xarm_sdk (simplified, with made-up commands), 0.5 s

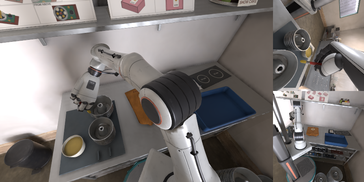R 186 608 1126, -25 56 -79, -87 -49 -7, 7, tips 21 53 175, 33 82 177, 9 80 180, -14 61 80, -31 59 72. Base. Head 26 50. Camera 9 193 1645, 58 28 -77, 44 -90 0
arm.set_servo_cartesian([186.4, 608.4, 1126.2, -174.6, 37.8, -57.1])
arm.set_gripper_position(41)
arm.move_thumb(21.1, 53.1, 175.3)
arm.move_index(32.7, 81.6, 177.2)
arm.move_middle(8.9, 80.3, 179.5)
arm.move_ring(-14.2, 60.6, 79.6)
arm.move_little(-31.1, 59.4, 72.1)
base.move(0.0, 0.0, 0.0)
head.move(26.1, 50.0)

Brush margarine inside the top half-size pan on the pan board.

arm.set_servo_cartesian([240.4, 593.7, 1127.2, -176.8, 43.4, -63.1])
arm.set_gripper_position(3)
arm.move_thumb(22.1, 74.9, 167.3)
arm.move_index(31.2, 71.9, 173.9)
arm.move_middle(8.0, 65.5, 172.6)
arm.move_ring(-14.6, 60.7, 79.5)
arm.move_little(-30.5, 59.2, 72.5)
base.move(0.1, 0.1, 0.0)
